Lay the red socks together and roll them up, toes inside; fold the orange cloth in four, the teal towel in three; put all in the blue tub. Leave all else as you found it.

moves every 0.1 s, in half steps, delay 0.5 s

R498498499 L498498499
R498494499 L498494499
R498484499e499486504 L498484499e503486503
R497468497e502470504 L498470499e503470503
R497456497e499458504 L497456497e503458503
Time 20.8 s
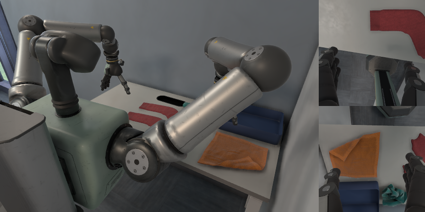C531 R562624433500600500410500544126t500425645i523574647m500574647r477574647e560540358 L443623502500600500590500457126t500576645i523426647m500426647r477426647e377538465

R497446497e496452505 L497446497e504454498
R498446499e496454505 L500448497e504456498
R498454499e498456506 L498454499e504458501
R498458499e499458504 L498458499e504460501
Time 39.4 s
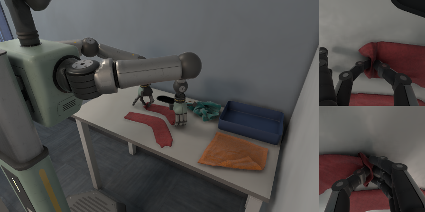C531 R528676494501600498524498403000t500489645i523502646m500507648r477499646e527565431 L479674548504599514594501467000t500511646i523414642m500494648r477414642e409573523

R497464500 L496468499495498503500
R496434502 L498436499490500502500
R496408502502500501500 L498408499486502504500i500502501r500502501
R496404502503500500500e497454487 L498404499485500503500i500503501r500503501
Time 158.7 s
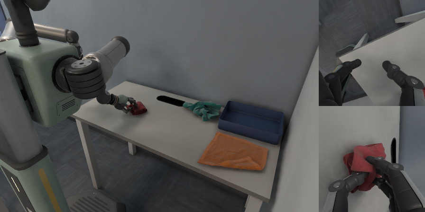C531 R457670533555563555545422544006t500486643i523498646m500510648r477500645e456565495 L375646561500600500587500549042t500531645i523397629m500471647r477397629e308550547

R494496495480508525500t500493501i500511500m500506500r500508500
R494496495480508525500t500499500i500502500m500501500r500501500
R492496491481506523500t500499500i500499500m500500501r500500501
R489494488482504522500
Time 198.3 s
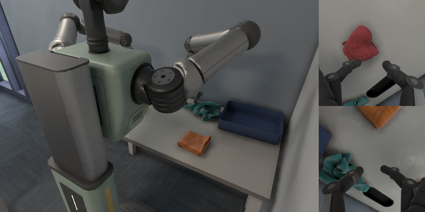C531 R542642497500600499403500475033t500474645i523602629m500525646r477602630e576541437 L466647546508600503488498599042t500531645i523398629m500471647r477398629e394546532

L599518499501484486500
L598518500501484486500
L599518499501484486500
L598518500500484484500
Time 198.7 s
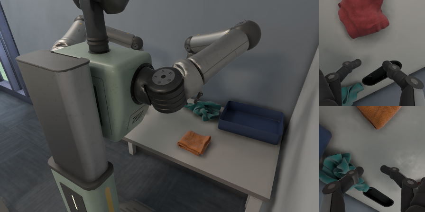C531 R542642497500600499403500475033t500474645i523602629m500525646r477602630e576541436 L486651547516598506477498597042t500531645i523398629m500471647r477398629e409550534

L601516500501484483500e568536486
L595516500500484484500e566532482
L597518499500484484500e570538477
L587520499500486484500e564536475
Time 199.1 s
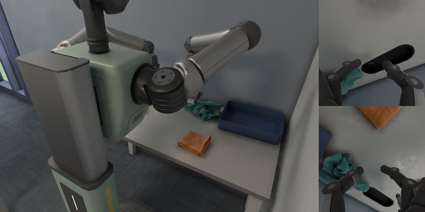C531 R543642497500600499403500475033t500474645i523602629m500525646r477602630e576541436 L508655547525596510465500594042t500531645i523398629m500471647r477398629e424556534

Re500506503 L561526498500490490500e548536480
L534528499501494493500
L516532500
L503536500500498497500
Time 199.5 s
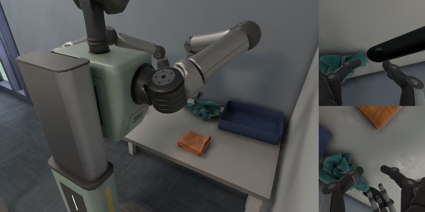C531 R543642497500600499403500475033t500474645i523602629m500525646r477602630e576541436 L533660548535593514453505588042t500531645i523398629m500471647r477398629e438564530

L498534499
L497532497
L497518500
hold
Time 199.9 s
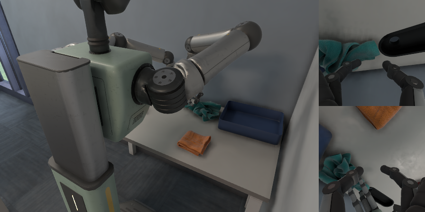C531 R543642496500600499403500475033t500474645i523602629m500525646r477602630e576541436 L543666548540591516448508585042t500531645i523398629m500471647r477398629e446571527

hold
L498498499
Lt500498500m500502500
Lt500495500m500505500
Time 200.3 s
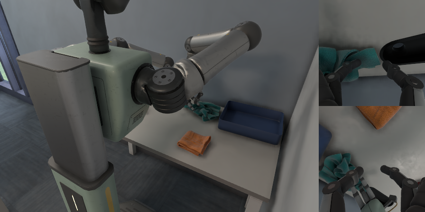C531 R543642497500600499403500475033t500474645i523602629m500525646r477602630e576541436 L543673548540590516448508585042t500531645i523398629m500471647r477398629e447575526

L498498496
Lt500495500m500505500
L500498497t500495500m500505500
L501500496498500499500t500495500m500505500
Lt500495500m500505500
L499500494t500495500m500505500
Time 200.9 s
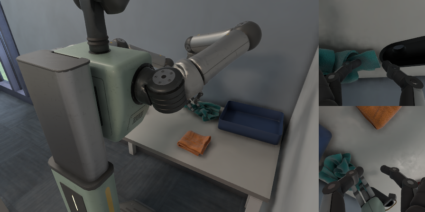C531 R543642497500600499403500475033t500474645i523602629m500525646r477602630e576541436 L543673548540590516448508585036t500528645i523398629m500474647r477398629e447575526

L499498494498502499500t500495500m500505500
L499500494t500495500m500505500
L501500496t500495500m500505500
L501500496498500499500t500495500m500505500
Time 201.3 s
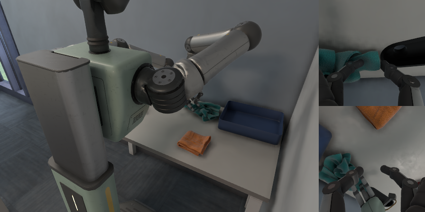C531 R543642497500600499403500475033t500474645i523602629m500525646r477602630e576541436 L543673548541590515448509585026t500522645i523398629m500479647r477398629e447576526

L499500494t500495500m500505500
Lt500495500m500505500
L500500497t500495500m500506500
L500500497t500495500m500506500
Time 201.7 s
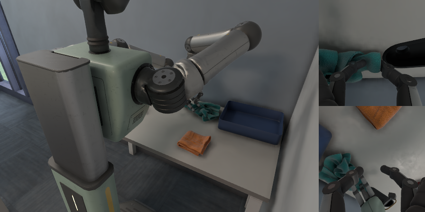C531 R543642497500600499403500475033t500474645i523602629m500525646r477602630e576541436 L544673547541590514449510585016t500517645i523398629m500483647r477398629e447576526

Lt500495500m500506500
Lt500494499m500507499
L498500499t500493499m500503499
Lt500494498m500510496
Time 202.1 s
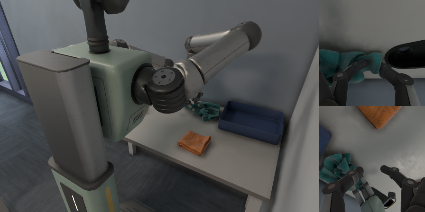C531 R543642497500600499403500475033t500474645i523602629m500525646r477602630e576541436 L544673546542590513449511585006t500512645i523398629m500488647r477398629e447576526

Lt500488494i500505504m500519491r500505504
Lt500483491i500506505m500528485r500506505
Lt500483491i500506505m500529485r500506505
Li500506505r500506505
Li500506505r500506505
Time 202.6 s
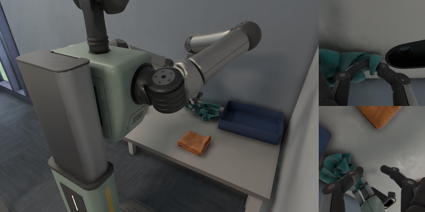C531 R543642497500600499403500475033t500474645i523602629m500525646r477602630e576541436 L544673546542590513449511585003t500509646i523399630m500489648r477399630e447576526

Li500507505r500507505
Li500507504r500507504
Li500505503
L494494498502500504500i500506503r500506503
L485476496509498515500i500507504r500507504
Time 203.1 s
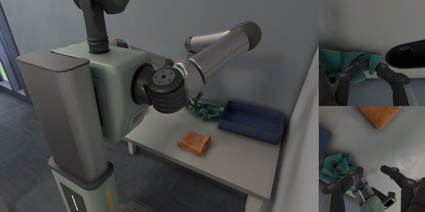C531 R543642497500600499403500475033t500474645i523602629m500525646r477602630e576541436 L544673546542590513449511585002t500509645i523406636m500489648r477406636e447576526

L471454492517498527500r500507504
L454434483522502536500i500505503r500506503e540430476
L435430475520512539500e526424480
L419446467509530533500r500503501e493436499
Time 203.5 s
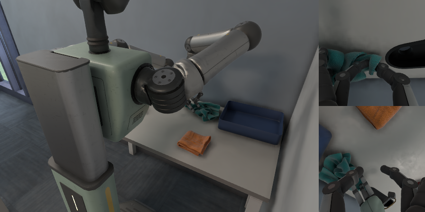C531 R543642497500600499403500475033t500474645i523602629m500525646r477602630e576541436 L544673546542590513449511585002t500509645i523412640m500489648r477413640e447576526

L408466461498544527500i500501500e465450515
L403470457494550523500
L404478453489552520500
L407484447486552520500i500502500
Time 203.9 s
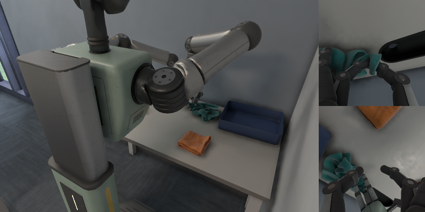C531 R543641497500600499403500475033t500474645i523602629m500525646r477602630e576541436 L537663544523594524450490586001t500509646i523419644m500490647r477420644e453562523

L412494443485548519500
L417504440485546516500e463486511
L419516438484542513500e466494511
L419524441490540510500
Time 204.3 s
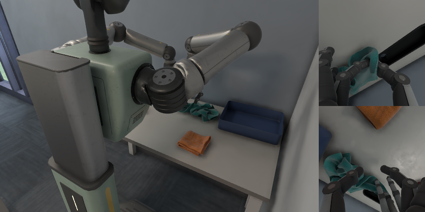C531 R543642497500600499403500474033t500474645i523602629m500525646r477602630e576541436 L515655533510598516487485598001t500509645i523421645m500490647r477422645e441552527

L422528449493536505500
L440524463496528502500
L458518476499518502500
L480508486499508502500
